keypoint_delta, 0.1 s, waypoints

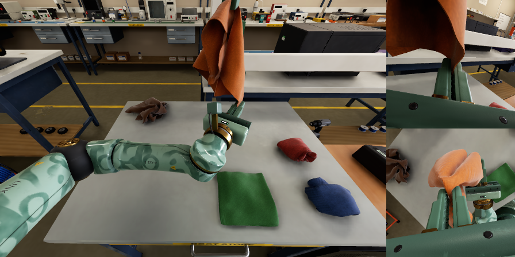R 72 13 375, 1 97 24, 87 11 -48, 7. L 136 246 362, 54 -11 84, 84 0 -54, 2. Base. Head 0 43. Camera 1268, 0 68 73, 100 0 0

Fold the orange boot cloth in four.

R500500501504501496496500501 L500500500496501503504500498 B500500500
